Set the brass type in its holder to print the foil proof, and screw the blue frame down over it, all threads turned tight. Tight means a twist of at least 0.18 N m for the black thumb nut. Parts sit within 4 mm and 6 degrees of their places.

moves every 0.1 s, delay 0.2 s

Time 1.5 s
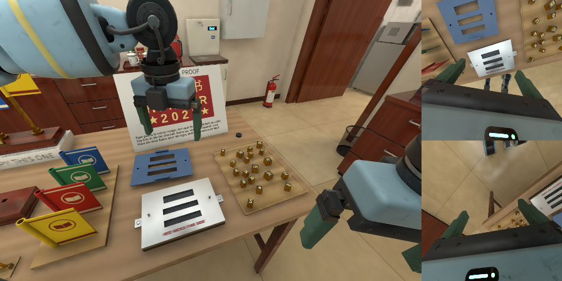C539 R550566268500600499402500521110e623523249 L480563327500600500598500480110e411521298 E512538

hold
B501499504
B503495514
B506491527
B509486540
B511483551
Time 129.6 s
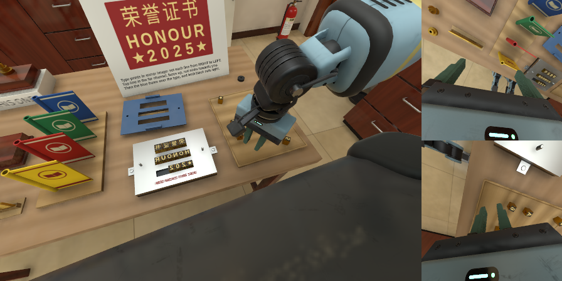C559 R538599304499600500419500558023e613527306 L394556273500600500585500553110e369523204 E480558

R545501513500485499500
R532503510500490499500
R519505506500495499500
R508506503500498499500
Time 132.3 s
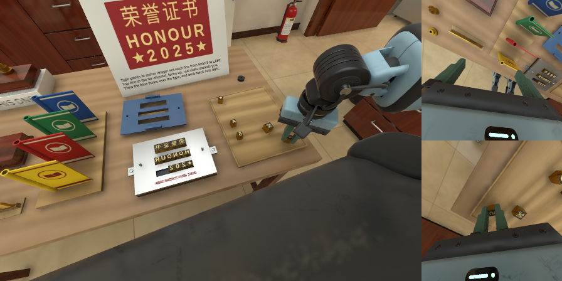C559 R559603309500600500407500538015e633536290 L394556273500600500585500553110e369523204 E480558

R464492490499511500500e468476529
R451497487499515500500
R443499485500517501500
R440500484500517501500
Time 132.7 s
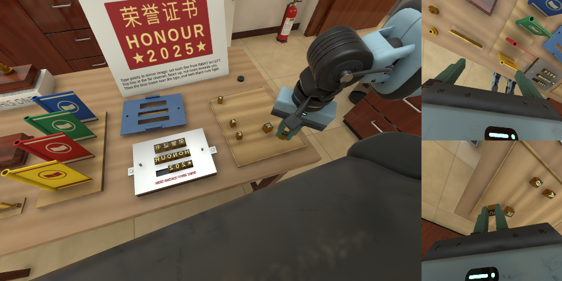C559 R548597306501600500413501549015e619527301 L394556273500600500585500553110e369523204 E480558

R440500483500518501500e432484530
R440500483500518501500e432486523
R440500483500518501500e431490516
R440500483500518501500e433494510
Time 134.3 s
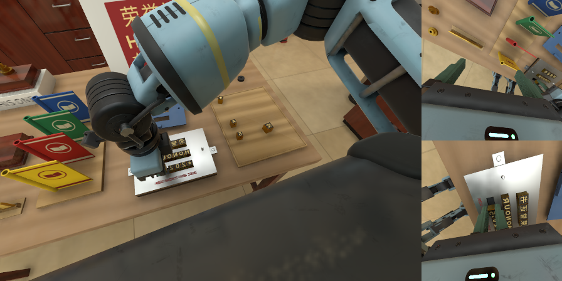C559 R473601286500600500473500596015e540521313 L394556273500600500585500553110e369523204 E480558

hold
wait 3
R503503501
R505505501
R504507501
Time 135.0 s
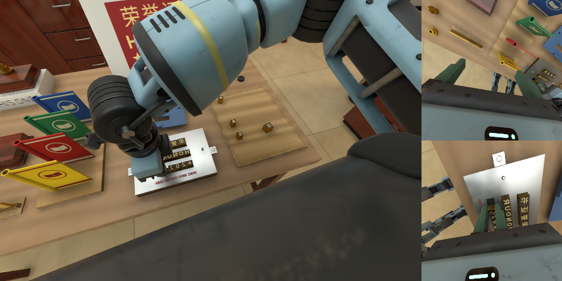C559 R473602286500600500473500596015e540522313 L394556273500600500585500553110e369523204 E480558

R502508500
R502507500
R501504500
R501503500
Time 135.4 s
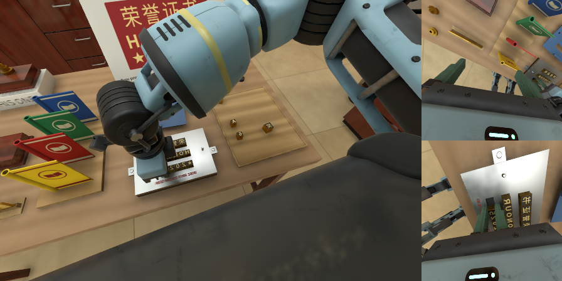C559 R474605286500600500473500596015e541523314 L394556273500600500585500553110e369523204 E480558

hold
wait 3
R502503500500500500510
R502503500500500500508
hold
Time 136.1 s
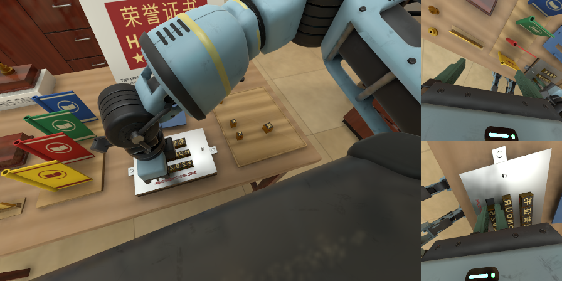C559 R474606286500600500473500596021e540523314 L394556273500600500585500553110e369523204 E480558

hold
R500496500
R500489500
R501485502500502500503
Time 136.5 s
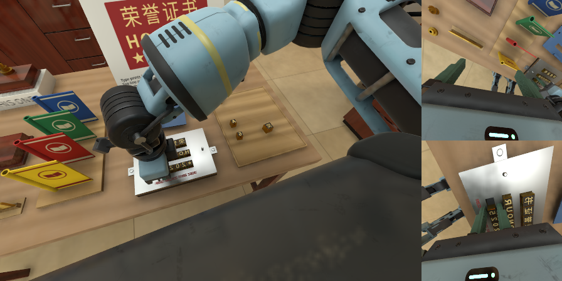C559 R475606286500600500473500596023e541523314 L394556273500600500585500553110e369523204 E480558

R502486505500507500500
R506490512500517500500
R511495520500530500500
R515499526500538500500e519493503
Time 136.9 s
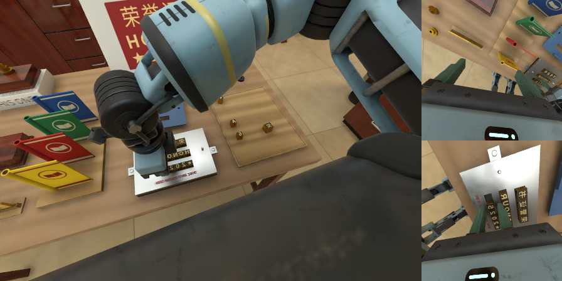C559 R476600289500600500486500599026e544520314 L394556273500600500585500553110e369523204 E480558

R517500528500541500500e520491502
R517500528500542500500
R517499529500543500500
R517499529500543500500
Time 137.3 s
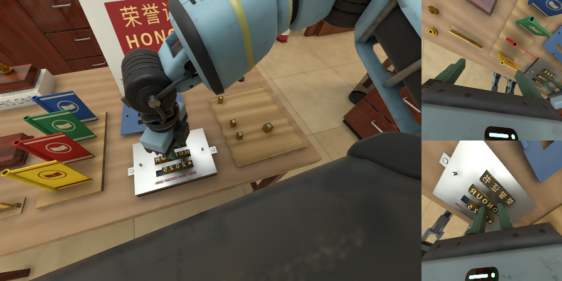C559 R483600301500600500545500589026e553517316 L394556273500600500585500553110e369523204 E480558

R517500528500542500500e517494500
R516500528500542500500
R516499528500543500500
R517500529500543500500
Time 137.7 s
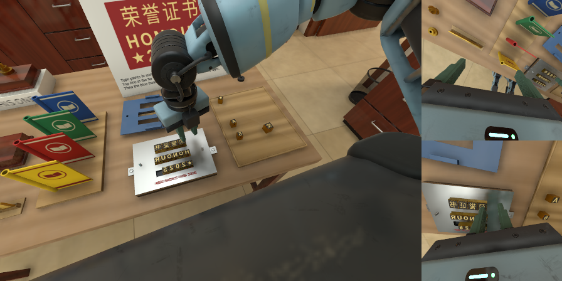C559 R490599313500600500590500543026e561515316 L394556273500600500585500553110e369523204 E480558

R517499529501543500500
R517499528501542500500e511494498
R516499528500542500500e512500500
R516500528500543500500e514509503
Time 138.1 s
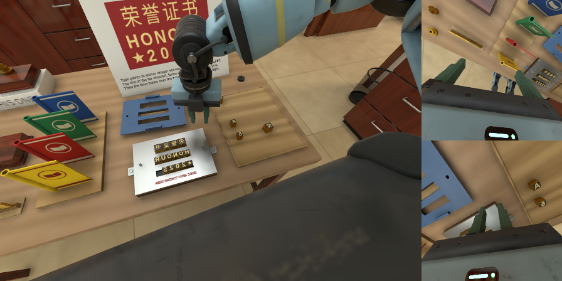C559 R498599326500600500598500478026e568514316 L394556273500600500585500553110e369523204 E480558

R517500528500543500500e513507502
R518500528500542500500e509501500
R517499528500542500500e509502500
R516499528500542500500e509508502
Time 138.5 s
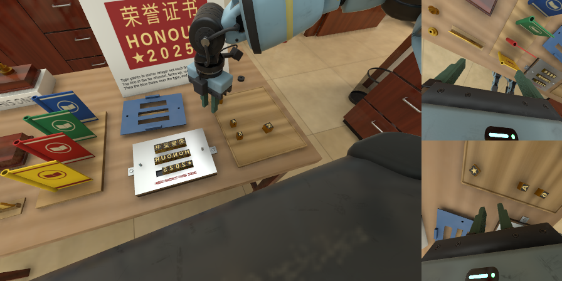C559 R505599338500600500564500423026e573516316 L394556273500600500585500553110e369523204 E480558

R516500528500542500500e509509502
R514501524501536500500e505502500
R510504517501526500500
R506505511500516500500
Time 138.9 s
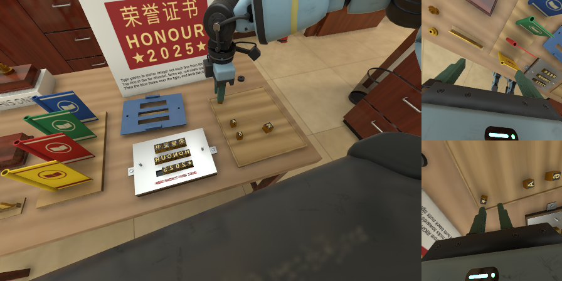C559 R512599350500600500508500400026e577518317 L394556273500600500585500553110e369523204 E480558

R503506505500508500500
R501505502
R500503500
R500502500
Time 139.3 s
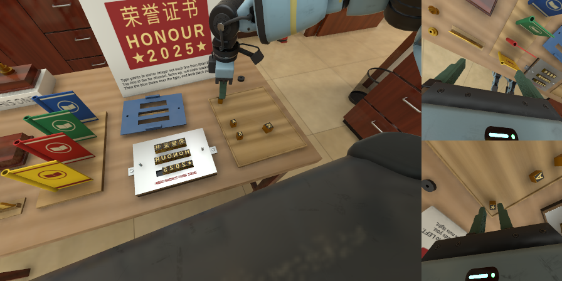C559 R514601353500600500492500400026e576520317 L394556273500600500585500553110e369523204 E480558

hold
hold
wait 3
R499505499500501500500
R499510498
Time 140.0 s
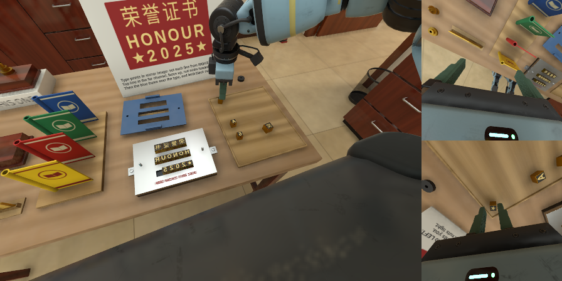C559 R514602353500600500492500400026e576520317 L394556273500600500585500553110e369523204 E480558

R499512498
R499511499
R500507500
R500503501500501500486
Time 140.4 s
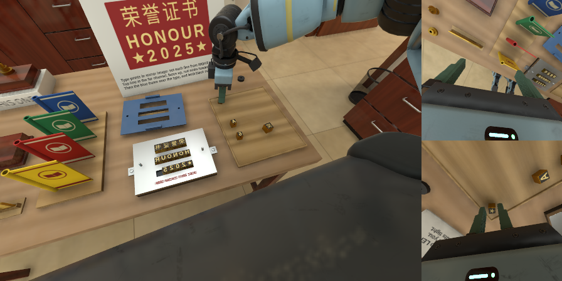C559 R514607352500600500491500400026e576522318 L394556273500600500585500553110e369523204 E480558

hold
hold
hold
R500499500
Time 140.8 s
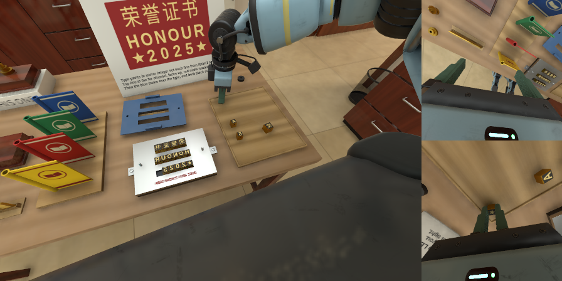C559 R514607352500600500491500400015e575522318 L394556273500600500585500553110e369523204 E480558

R500492500500499500495
R500484499
R499479498500498500500
R498479496500495500500
R493484489500484500500
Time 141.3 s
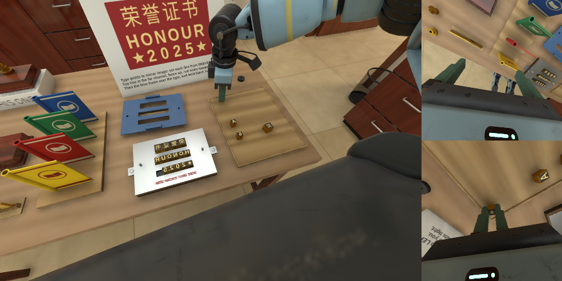C559 R513603352500600500492500400015e576520317 L394556273500600500585500553110e369523204 E480558

R488491481500473500500
R484496476500464500500
R482499473500459499500
R481501471500458499500e489500501
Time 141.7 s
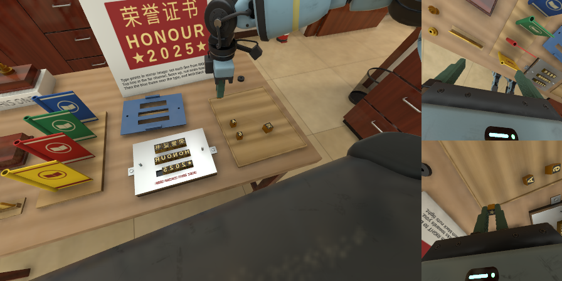C559 R509597345500600500530501405015e576518317 L394556273500600500585500553110e369523204 E480558

R481500472499458500500e490498500
R481500472499458500500
R481500471500458500500
R482500471500458500500
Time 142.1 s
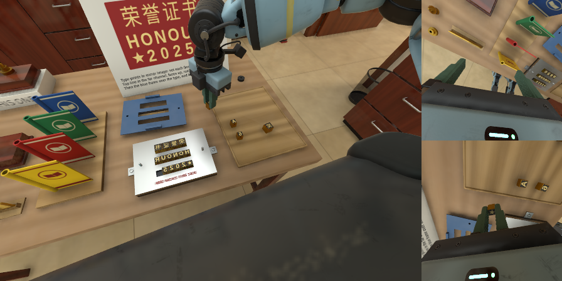C559 R500597332500600500582500442015e571517317 L394556273500600500585500553110e369523204 E480558

R482500472500458500500
R481500471500458500500
R481500471500458500500e482502500
R481500472500458500500e481500499
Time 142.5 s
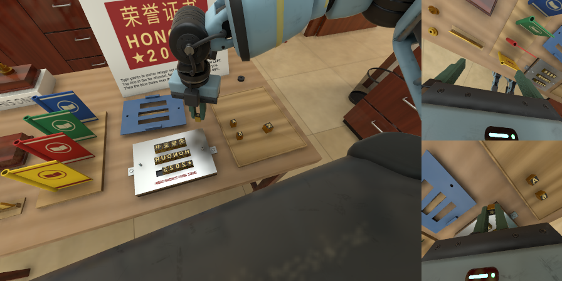C559 R493597321500600500600500495015e565519318 L394556273500600500585500553110e369523204 E480558

R481500472500458500500
R482500471500458500500
R482500471500458500500
R482500472500458500500
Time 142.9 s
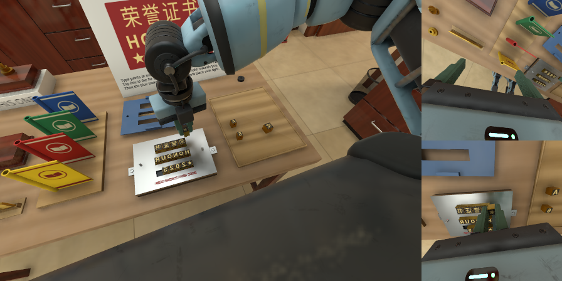C559 R485597309500600500582500557015e557520317 L394557273500600500585500553110e369523204 E480558

R481500472500458500500
R481500471500458500500e476503495
R482500472500458500500e474502493
R484500475500463500500
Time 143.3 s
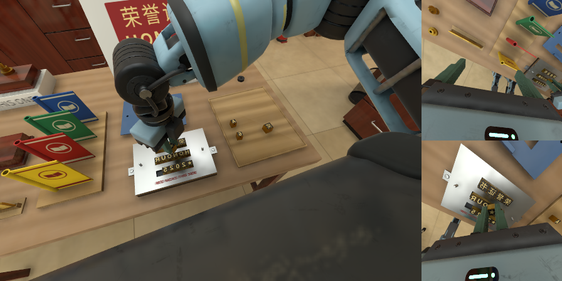C559 R477597296500600500531500595015e547523316 L394557273500600500585500553110e369523204 E480558

R487501480500470500500
R491506487500480500500
R496511493500489500500
R498511497500495500500
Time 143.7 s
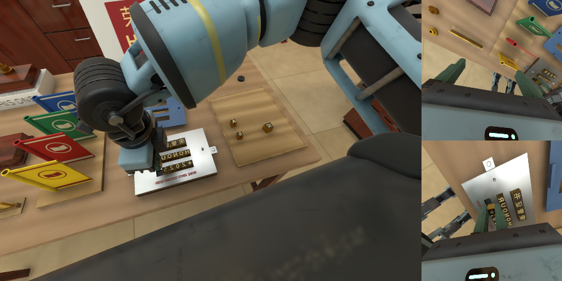C559 R470597286500600500480500598015e539524314 L394556273500600500585500553110e369523204 E480558

R499508499
R500505500
hold
R500501500
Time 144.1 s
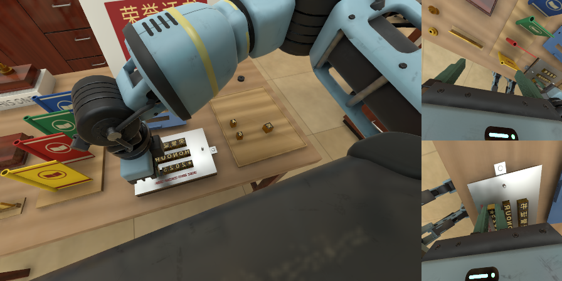C559 R469602285500600500473500596015e537527314 L394556273500600500585500553110e369523204 E480558

hold
hold
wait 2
R503501501
R505502502500499500500
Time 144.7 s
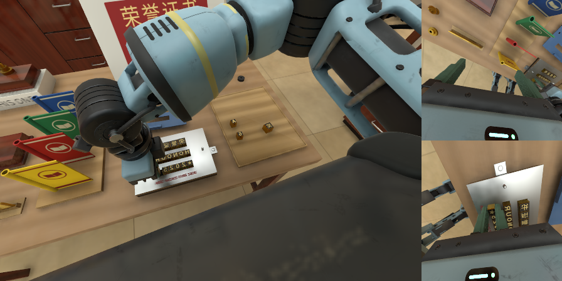C559 R469602285500600500473500596015e537527314 L394556273500600500585500553110e369523204 E480558

R504505502
R502507501
R501506500
R500504500
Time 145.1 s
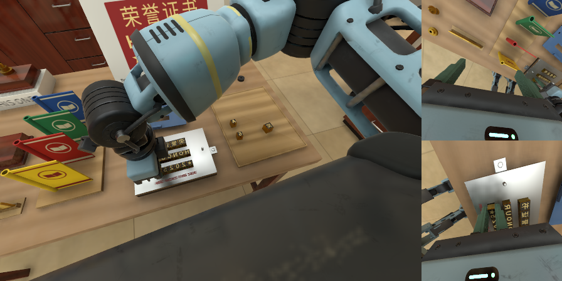C559 R471604285500600500473500596015e538528314 L394556273500600500585500553110e369523204 E480558

R500503500
hold
hold
hold
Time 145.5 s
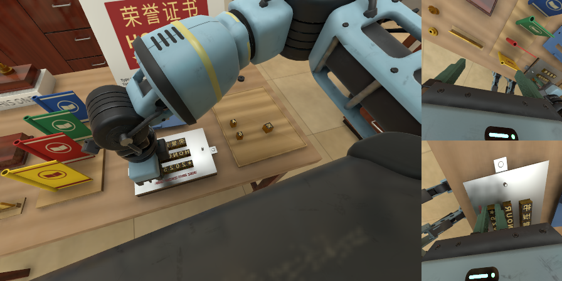C559 R471605285500600500473500596015e538529314 L394556273500600500585500553110e369523204 E480558

hold
R500500500500500500510
R500500500500500500508
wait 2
R500496500
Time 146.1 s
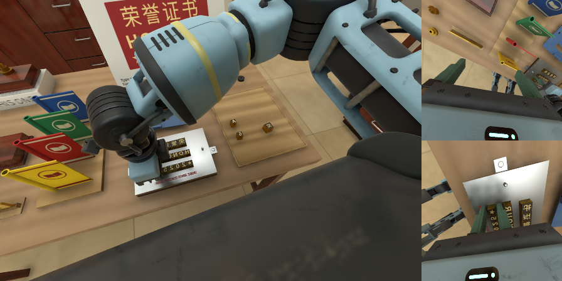C559 R471605285500600500473500596023e538529314 L394556273500600500585500553110e369523204 E480558

R500489500
R499486505500501500496
R496488515
R491492530500502500500
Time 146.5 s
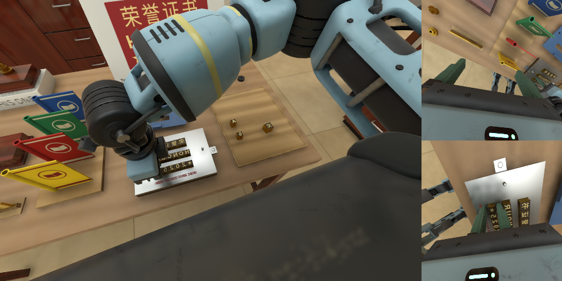C559 R470601287500600500473500596019e539527314 L394556273500600500585500553110e369523204 E480558

R487495546500503500500
R484498556500503499500e498505500
R483498559500503500500
R484499551500503500500
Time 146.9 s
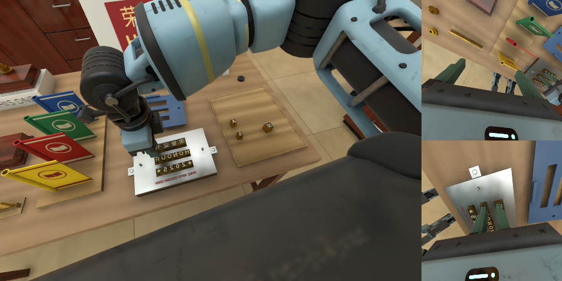C559 R465599305500600500477500597019e539528315 L394556273500600500585500553110e369523204 E480558

R488502539
R493505524501501500500
R497507511
R498506503
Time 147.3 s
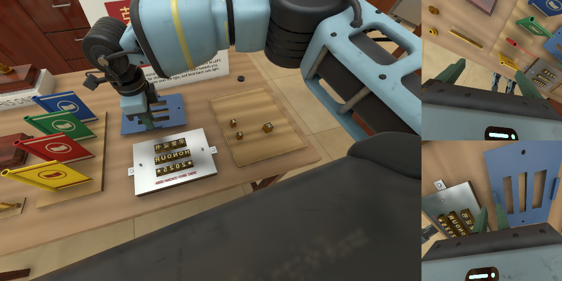C559 R460600323500600500480500598019e535532314 L394556273500600500585500553110e369523204 E480558

R499505501
R500503500
hold
hold
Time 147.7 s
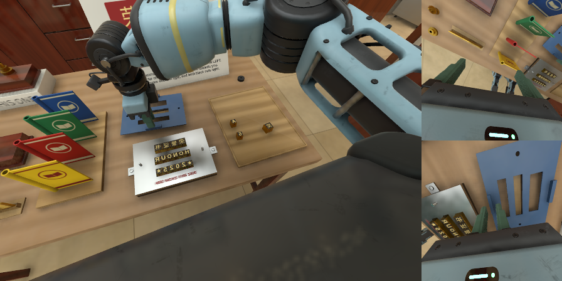C559 R460602323500600500480500598019e535534314 L394556273500600500585500553110e369523204 E480558

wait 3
R500506499
R500511499500501500500
R500513499
R500511500
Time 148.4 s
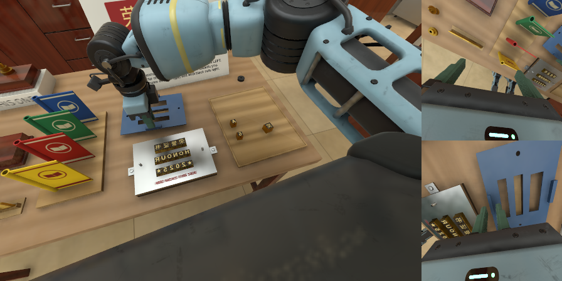C559 R460604323500600500480500598019e534535314 L394556273500600500585500553110e369523204 E480558

R500508499
hold
R500501500
R500500501500500500481
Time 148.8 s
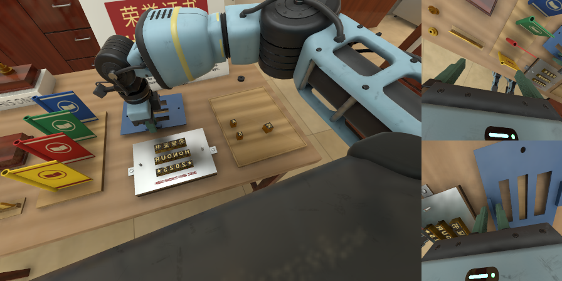C559 R460608323500600500481500598019e534537314 L394556273500600500585500553110e369523204 E480558

hold
hold
hold
R500499500
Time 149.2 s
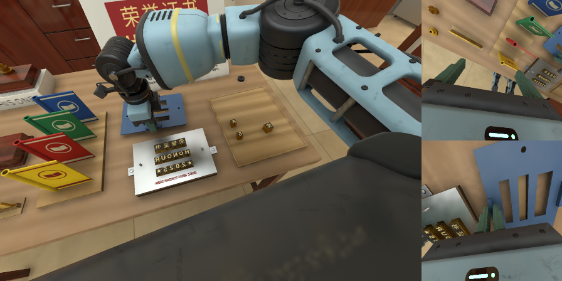C559 R460608323500600500481500598008e534537314 L394556273500600500585500553110e369523204 E480558

R500493499
R500487499
R501483499
R502482497
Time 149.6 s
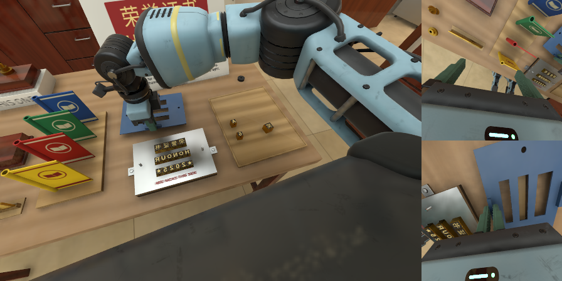C559 R460605323500600500481500598007e535536314 L394556273500600500585500553110e369523204 E480558

R507486488501499500500
R513493476
R517497468500498500500e516488504 Le500500500
R519499464e516487503
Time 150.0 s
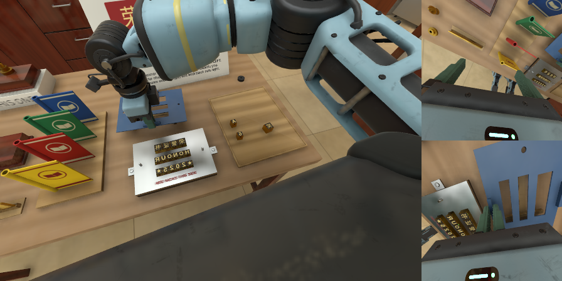C559 R463600317500600501480500598007e538531315 L394556273500600500585500553110e369523204 E480558

R520500463500498500500
R521500462500498500500
R521499462500498500500
R521499463500498500500
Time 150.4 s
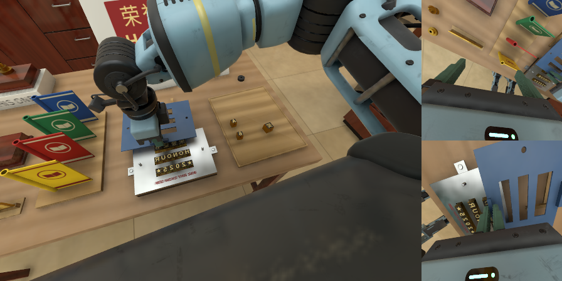C559 R472599300500600500477500597007e545526316 L394556273500600500585500553110e369523204 E480558

R519499464500498500500
R517500467500498500500
R513500476
R508499485500499500500
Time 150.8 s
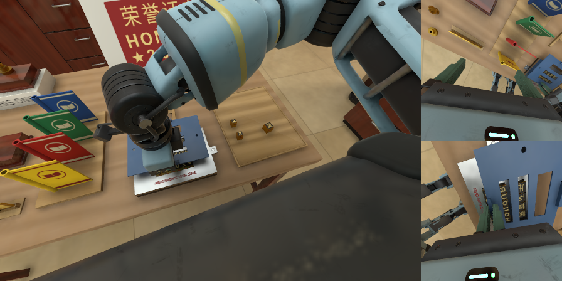C559 R480599285500600500474499597007e547524316 L394556273500600500585500553110e369523204 E480558

R504499492e499497499
R502500496e499497499
R501500498e499497499
hold
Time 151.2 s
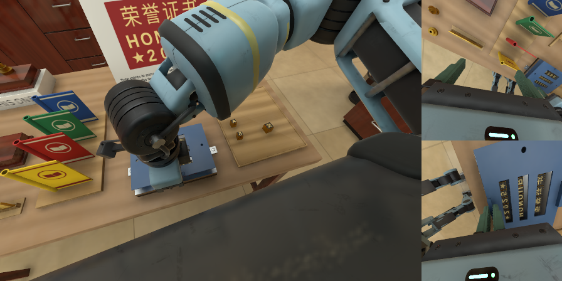C559 R483599280500600500473500596007e547523316 L394556273500600500585500553110e369523204 E480558

hold
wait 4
R500501500
R501503500501500500500
R501503500
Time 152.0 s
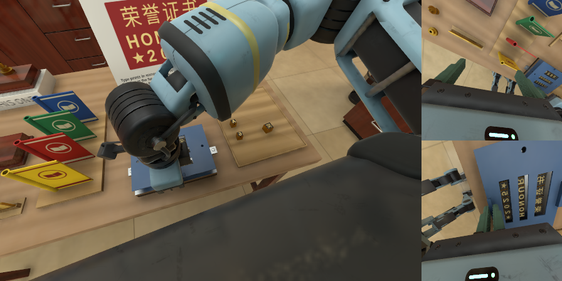C559 R483600280500600500473500596007e547523316 L394556273500600500585500553110e369523204 E480558

R500502500
hold
R500500500
R500500500
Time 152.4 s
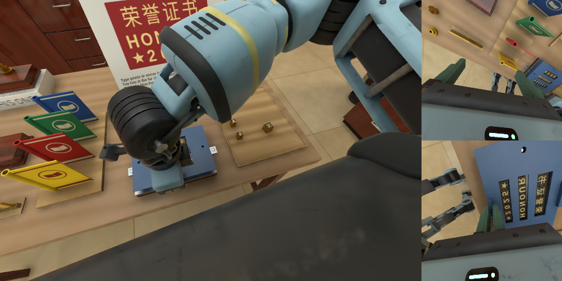C559 R483601280500600501473499596007e547524316 L394556273500600500585500553110e369523204 E480558

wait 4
R500500500
R500502501501499500500
R500504501
R499505500
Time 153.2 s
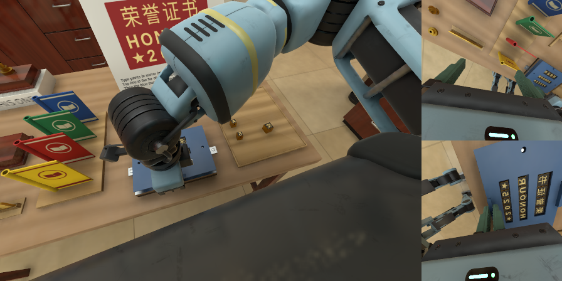C559 R483602280500600501473499596007e546524316 L394556273500600500585500553110e369523204 E480558

R499505500
R500505500
R500504500
R500503500
